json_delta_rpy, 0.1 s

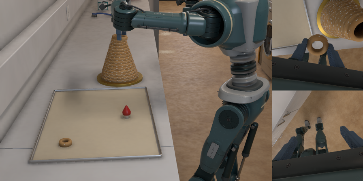R 314 -160 222, 0 0 -100, 0 -100 0, 110. L 491 179 244, 0 1 -100, 25 -97 -1, 50. Base. Camera -583 1612 689, 53 -76 -37, -82 -57 -1

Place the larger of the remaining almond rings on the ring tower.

{"left": {"position": {"x": 15.7, "y": -16.2, "z": 3.5}, "grip": 0.43}}
